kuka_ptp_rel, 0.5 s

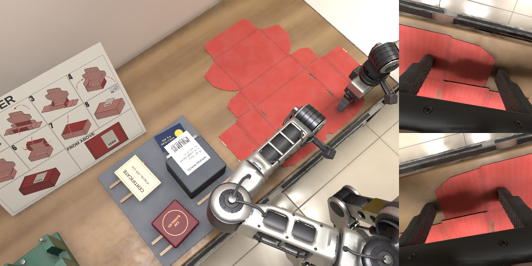R joints 88 49 -94 120 87 -83 68, 371 -158 16, 0 5 -100, -5 100 5, 90. L joints 91 37 -98 120 87 -84 85, 355 109 16, 0 2 -100, -5 100 2, 90. Torso joints 382. Camera 201 541 1059, 31 -23 -92, -59 -81 1

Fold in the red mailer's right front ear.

R: PTP_REL {A1 -0.34, A2 -1.43, A3 -0.01, A4 -0.28, A5 -0.35, A6 0.10, A7 1.18}
L: PTP_REL {A1 -0.41, A2 -0.09, A3 -0.26, A4 -0.18, A5 -0.48, A6 0.28, A7 -0.03}
L: GRIP(90.0)
